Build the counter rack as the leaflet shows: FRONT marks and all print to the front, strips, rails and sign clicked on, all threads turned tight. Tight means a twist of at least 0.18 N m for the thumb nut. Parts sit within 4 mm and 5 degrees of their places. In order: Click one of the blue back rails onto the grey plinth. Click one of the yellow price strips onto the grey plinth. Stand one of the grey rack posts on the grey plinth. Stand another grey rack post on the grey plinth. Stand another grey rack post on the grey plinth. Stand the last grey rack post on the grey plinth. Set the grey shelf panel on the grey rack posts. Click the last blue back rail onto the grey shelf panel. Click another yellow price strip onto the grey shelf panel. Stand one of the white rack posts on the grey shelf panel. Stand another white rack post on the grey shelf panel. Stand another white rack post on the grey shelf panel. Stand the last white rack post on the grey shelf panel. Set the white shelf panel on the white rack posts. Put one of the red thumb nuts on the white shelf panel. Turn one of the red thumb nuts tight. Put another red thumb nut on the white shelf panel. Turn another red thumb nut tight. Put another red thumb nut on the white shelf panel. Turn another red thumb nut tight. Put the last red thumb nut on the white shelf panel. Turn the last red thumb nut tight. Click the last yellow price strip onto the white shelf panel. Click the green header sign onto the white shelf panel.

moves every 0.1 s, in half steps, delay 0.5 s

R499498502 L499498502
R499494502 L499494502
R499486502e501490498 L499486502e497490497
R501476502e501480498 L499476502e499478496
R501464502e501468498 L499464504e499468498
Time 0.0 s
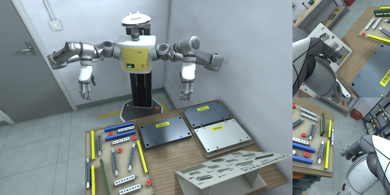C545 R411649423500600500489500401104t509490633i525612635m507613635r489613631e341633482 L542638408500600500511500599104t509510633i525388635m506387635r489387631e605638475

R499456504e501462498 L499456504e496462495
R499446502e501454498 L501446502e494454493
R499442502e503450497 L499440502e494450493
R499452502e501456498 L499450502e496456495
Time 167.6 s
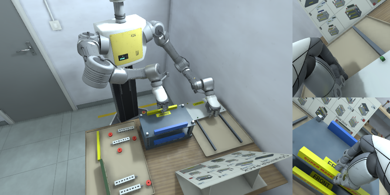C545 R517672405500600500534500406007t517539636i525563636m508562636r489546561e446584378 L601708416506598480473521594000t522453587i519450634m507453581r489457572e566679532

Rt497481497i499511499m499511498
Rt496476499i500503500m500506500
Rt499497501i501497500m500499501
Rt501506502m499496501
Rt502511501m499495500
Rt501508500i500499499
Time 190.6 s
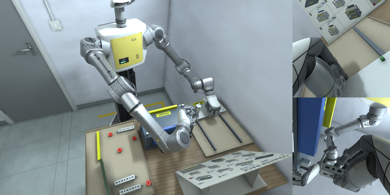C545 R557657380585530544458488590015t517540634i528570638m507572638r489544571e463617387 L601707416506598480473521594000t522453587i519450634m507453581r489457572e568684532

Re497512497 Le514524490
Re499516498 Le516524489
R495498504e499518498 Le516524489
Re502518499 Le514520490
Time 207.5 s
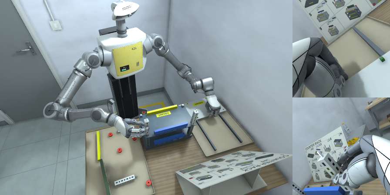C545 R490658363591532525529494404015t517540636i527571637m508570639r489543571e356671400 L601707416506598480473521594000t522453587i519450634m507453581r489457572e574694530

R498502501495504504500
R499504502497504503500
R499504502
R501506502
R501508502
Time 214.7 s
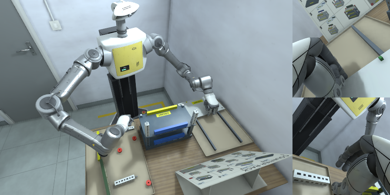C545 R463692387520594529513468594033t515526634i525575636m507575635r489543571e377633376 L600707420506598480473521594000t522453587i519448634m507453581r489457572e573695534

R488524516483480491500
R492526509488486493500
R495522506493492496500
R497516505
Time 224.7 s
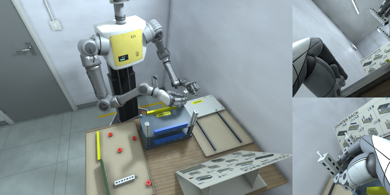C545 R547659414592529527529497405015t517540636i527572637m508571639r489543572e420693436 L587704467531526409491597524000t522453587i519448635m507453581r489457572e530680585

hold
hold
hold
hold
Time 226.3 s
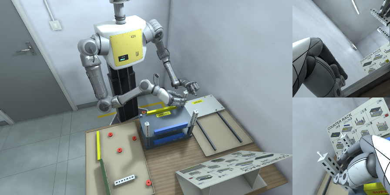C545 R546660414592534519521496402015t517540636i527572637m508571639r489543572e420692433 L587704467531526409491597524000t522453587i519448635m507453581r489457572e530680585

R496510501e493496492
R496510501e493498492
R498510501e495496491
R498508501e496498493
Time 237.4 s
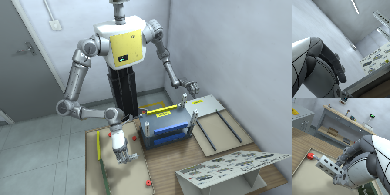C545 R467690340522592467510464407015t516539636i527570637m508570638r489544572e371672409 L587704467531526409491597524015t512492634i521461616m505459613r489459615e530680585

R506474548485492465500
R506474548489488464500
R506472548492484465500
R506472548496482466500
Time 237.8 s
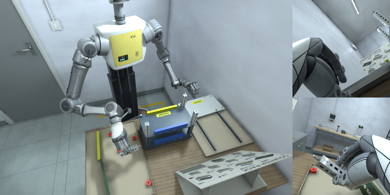C545 R468685348540578452497449414015t516539636i527570637m508570638r489544572e368680422 L587704466531526409491597524015t512492634i521461616m505459613r489459615e530680585

R508472548500478466500e482506545
R507472546505476467500e482500537
R506472542510474470500
R508472539513474473500
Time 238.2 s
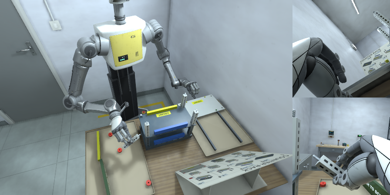C545 R471679358560560447487442420015t516539636i527570637m508570638r489544572e365685436 L587704467531526409491597524015t512492634i521461616m505459613r489459615e530680585

R508472539516474476500
R509474539518474478500
R509476537522474481500
R508476535522474483500
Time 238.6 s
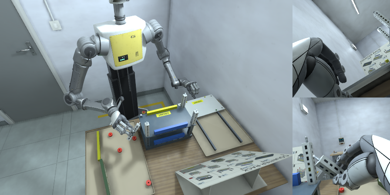C545 R473672368580543458486445418015t516539636i527570637m508570638r489544572e361687446 L587704467531526409491597524015t512492634i521461616m505459613r489459615e530680585

R508476535525476484500
R510480535525476486500
R510480535525476486500
R510480535528476488500
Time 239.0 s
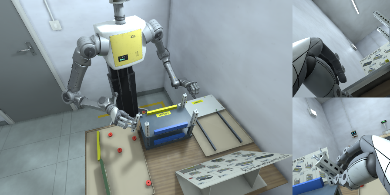C545 R476666377592531478493457410015t516539636i527570637m508570638r489544572e357685448 L587704466531526409491597524015t512492634i521461616m505459613r489459615e530680585

R510484535528478490500e477466459
R509490531525480493500
R507496525521484494500
R505502517515488495500
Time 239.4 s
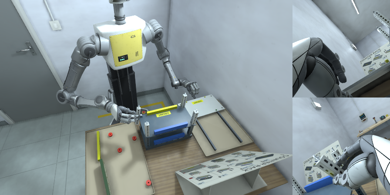C545 R479661385597522500506474404015t516539636i527570637m508570638r489544572e352680443 L587704466531526409491597524015t512492634i521461616m505459613r489459615e530680585

R502510512510492497500
R500512506506496498500
R499508502504498499500
hold
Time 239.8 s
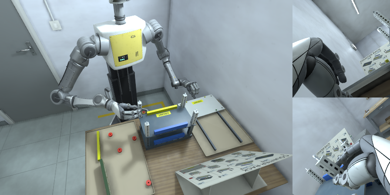C545 R481658392597512519520492402015t516539636i527570637m508570638r489544572e348674436 L587704466531526409491597524015t512492634i521461616m505459613r489459615e530680585

hold
hold
hold
R496498501496504501500
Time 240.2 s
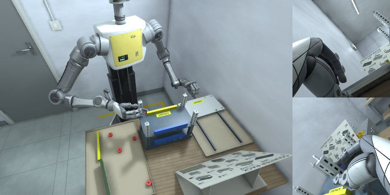C545 R482660395596508526526500404015t516539636i527570637m508570638r489544572e347673435 L587704466531526409491597524015t512492634i521461616m505459613r489459615e530680585

R496500501496506501500
hold
R499502502
R498506501
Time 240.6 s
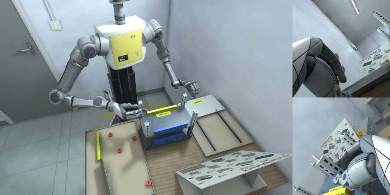C545 R482660395596508527527500404015t516539636i527570637m508570638r489544572e347673435 L587704466531526409491597524015t512492634i521461616m505459613r489459615e530680585

R498508501
R499508502
R499510502
R499512502
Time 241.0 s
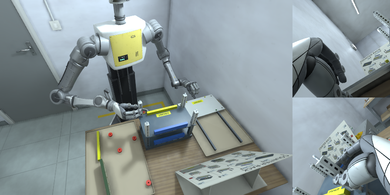C545 R482660395597509524524499403015t516539636i527570637m508570638r489544572e347674437 L587704467531526409491597524015t512492634i521461616m505459613r489459615e530680585

R498512501
R498510501
R499510502
R499510502
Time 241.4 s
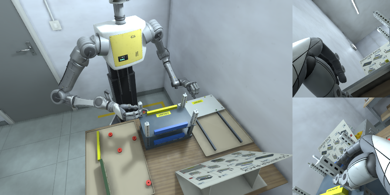C545 R482662395597508524524499403015t517539636i527570637m508570638r489544572e348675438 L587704466531526409491597524015t512492634i521461616m505459613r489459615e530680585

hold
hold
Rt498491500i500504500m500504500
Rt498485499i500506500m500506500
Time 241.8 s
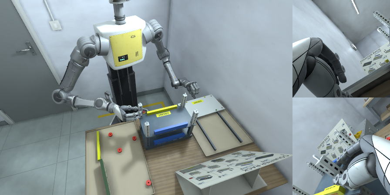C545 R482665395597508524524499403015t516539636i527570637m508570638r489544572e348676440 L587704466531526409491597524015t512492634i521461616m505459613r489459615e530680585

Ri501508500m500508500
Rt498484498i500504500m500504500
Rt499494499i498500499m499500498
Rt500500499
Rt501504500i498499499
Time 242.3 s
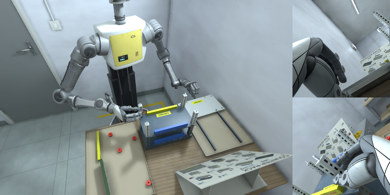C545 R482666395597508524524499403016t516538636i527571637m508571638r489544572e349677441 L587704467531526409491597524015t512492634i521461616m505459613r489459615e530680585

hold
Rt500502500
hold
hold
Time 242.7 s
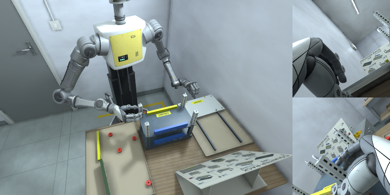C545 R482666395597509524524499403040t514521634i527577636m507577637r489544572e349677441 L587704466531526409491597524015t512492634i521461616m505459613r489459615e530680585

R482494497 L504496484
R464492490498500501500 L509494468
R452498471493502506500 L514494454
R450510452488504514500 L516498449
R458520435483504522500 L514498456
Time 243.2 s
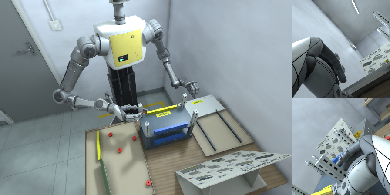C545 R482666395597509524524499403035t514525634i525576635m507576636r489544572e349677441 L587704466531526409491597524015t512492634i521461616m505459613r489459615e530680585

R464526429481504528500 L511498467
R469526430482506532500 L506498484
R470524436483506534500e477424430
R473520443485506534500e481416428 Lt500502500
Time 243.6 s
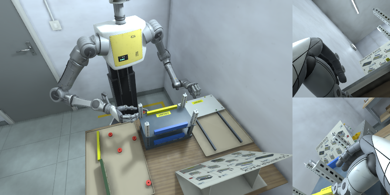C545 R476666392597511523524498403035t514525634i525576635m507576636r489544572e344673441 L589704461531526409492597524015t512492634i521461616m505459613r489459615e532682581

R471518446487506535500 Lt500501500
R473518450490506536500 Lt500500499
R473516452490504536500 Lt500499500
R472514456490504536500
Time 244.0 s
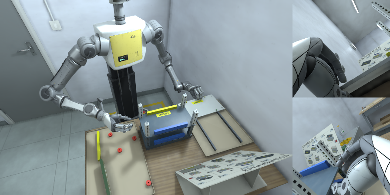C545 R468672377593531518522490403035t514525634i525576635m507576636r489544572e338661431 L592703453531526409492597524015t512492634i521461616m505459613r489459615e534685575

R471514459492504538500
R470512461494504537500
R468510464494502537500
R467508466495502539500
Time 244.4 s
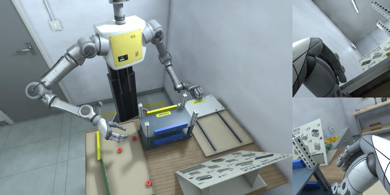C545 R462677365583555511521486403035t514525634i525576635m507576636r489544572e334643416 L592703453531526409492597524016t512493634i521461616m505459613r489459615e534685574

R467508466495502539500
R467508466497502538500
R466508469497500538500e528454469
R464506471497500538500e524458474
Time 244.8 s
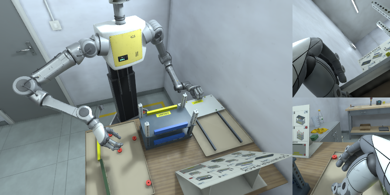C545 R455682355566575505522487403035t514525634i525576635m507576636r489544572e336625405 L592703453532526409492597524015t512492634i521461616m505459613r489459615e534685575

R464506471497500538500e524468476
R465508473499500538500
R465506475498498536500
R469504480499498532500
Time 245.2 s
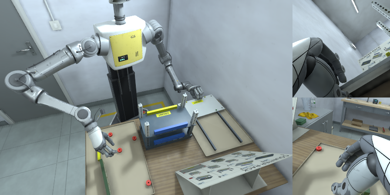C545 R447685347544590502524490403035t514525634i525576635m507576636r489544572e340612398 L592703453532526409492597524015t512492634i521461616m505459613r489459615e534685575

R475502487499498525500
R486500494
R496498499499500504500
hold
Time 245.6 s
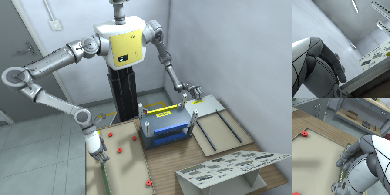C545 R438687340518598501526496404035t514525634i525576635m507576636r489544572e345605393 L592703453532526409492597524015t512492634i521461616m505459613r489459615e534685575

hold
hold
hold
L501500502
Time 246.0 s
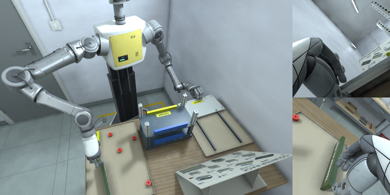C545 R432689337501600500528500404035t514525634i525576635m507576636r489544572e348603391 L592703453531526409491597524015t512492634i521461616m505459613r489459615e534685575

L501500504
hold
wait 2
Lt504476501
Lt504477501
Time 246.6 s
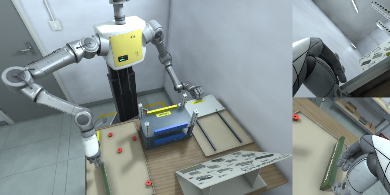C545 R432688337500600500528500404035t514525634i525576635m507576636r489544572e348603390 L592704453531526409492597524015t512492634i521461616m505459613r489459615e534685575

Lt504476500
Lt504474497
Lt505473496i499503498
Lt505471494i498506497m500502499
R499498502 Lt506467492i497509495m500504498
Lt507463488m500507496r500501499
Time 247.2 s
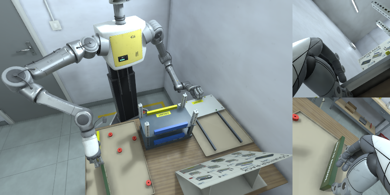C545 R432688337500600500528500404035t514525634i525576635m507576636r489544572e348603390 L592704454532526409491597525004t513480636i521461616m505459613r489459615e534685575

Lt508460486m500509495r500501498
Lt508460485i498507495r500502497
hold
Lt507465488r500501500
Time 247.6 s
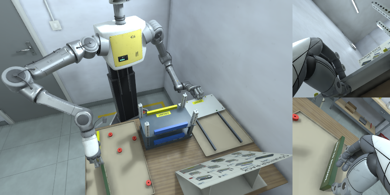C545 R432688337500600500528500404035t514525634i525576635m507576636r489544572e348603390 L592704453531525409492597524000t514473637i522457619m505457615r489458615e534685575

L501498502r500501501
R501490502e503490497 L501490502t507465489e504490501
R501476502e503476497 L501478502r500501501e504476501
R501460502e502464499 L499462502e502464499
R499450504e500458500 L499450502m500506497r500501499e498458501
R497446505e500454500 L499444502e498456501
R499450502e502454499 L499448502e500456500
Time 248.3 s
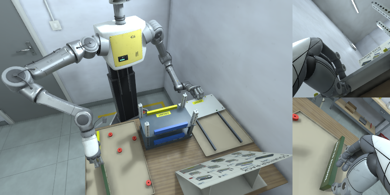C545 R432689337500600500528500404035t514525634i525576635m507576636r489544572e348603391 L592704453532525409492597524000t515473636i522458619m505457615r489458615e534685575

R498454501e503458497 L499452502e502456499
R501456502e503458497 L501452502e501458498
R499458502e503460497 L501454502e501458498
R499458502e501460498 L499456502e501458498
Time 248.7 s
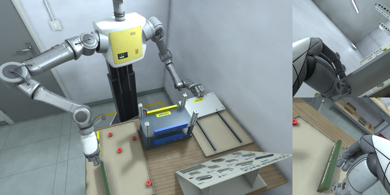C545 R433681337500600500528500404035t514525634i525576635m507576636r489544572e348596391 L592697453532526409492597525000t514474636i521458620m505457616r489458616e534679575

R499456502e501462498 L499458502e501458498
R499456502e503460497 L499456502e501460496
R499462502e503462497 L501460502e503460495
R501476502e505474496 L501474502e502468493
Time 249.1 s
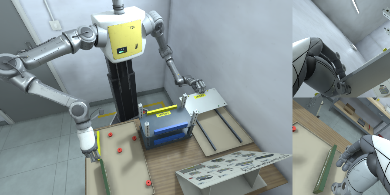C545 R432671337500600500528500404035t514525634i525576635m507576636r489544572e348586391 L592687453531526409491596525000t514474636i521458620m505457616r489458616e534669576

Le502484493
hold
L499498502
R499494502
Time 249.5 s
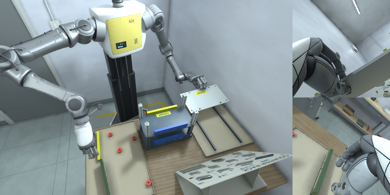C545 R432663337500600500528500404035t514525634i525576635m507576636r489544572e348577391 L592678453531526409492596525000t514474636i521458620m505457616r489458616e534660576

hold
L499492502496500499500
L499480502493502498500
L499462502489504497500
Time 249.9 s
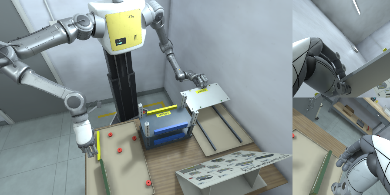C545 R433660337500600500528500404035t514525634i525576635m507576636r489544572e348574390 L592675453531526409492596525000t514474636i521458620m505457616r489458616e534656575

L501444504486504496500
L501428502482506495500
L501408502479506494500
L504396493482506495500
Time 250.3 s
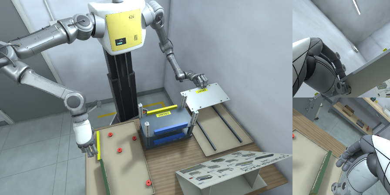C545 R432660337500600500528500404035t514525634i525576635m507576636r489544572e348574390 L592675453532526409492597524000t514474636i521458620m505457616r489458616e534656575

R499498502 L506396471
L499406448
L479424429496500499500
L456442421494498500500
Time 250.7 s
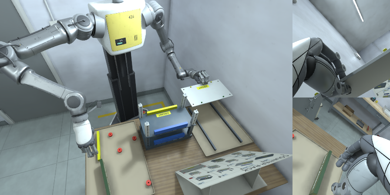C545 R432660337500600500528500404035t514525634i525576635m507576636r489544572e348574390 L592664453529517406495599516000t514474636i521458620m505457616r489458616e536655576

L433460422494498500500
L416470429494500500500
L406478438
L401484446
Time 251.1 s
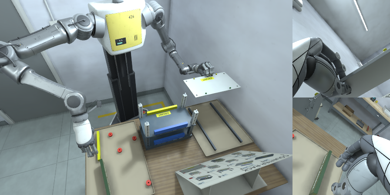C545 R432660337500600500528500404035t514525634i525576635m507576636r489544572e348574390 L593643447527510404497600509000t514474636i521458620m505457616r489458616e539655573

L399486449
L398488451
L396492454
L395496456
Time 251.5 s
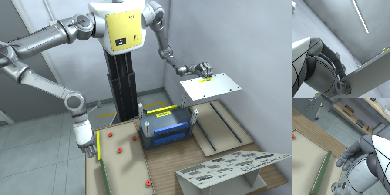C545 R432660337500600500528500404035t514525634i525576635m507576636r489544572e348574390 L581634431528507404497600506000t514474636i521458620m505457616r489458616e531664559

L396498458
L396502460502502499500e430500467
L401506463e443496475
L414508469502502499500e459496483
